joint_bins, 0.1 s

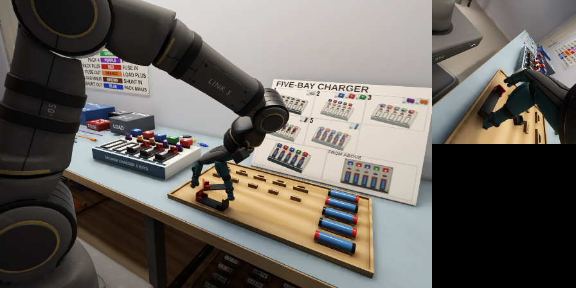R joints 25 11 -9 109 33 83 -133, 360 -95 864, 0 0 -100, 4 100 0, 81, tips 13 -9 103, 18 88 105, 3 88 105. Torso joints 406. Base. Camera -40 -338 1130, 82 48 -32, 51 -86 3

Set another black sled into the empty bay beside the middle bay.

128 129 128 129 128 126 127 255 128 128 128 128 128 128 128 128 128 128 128 128 128
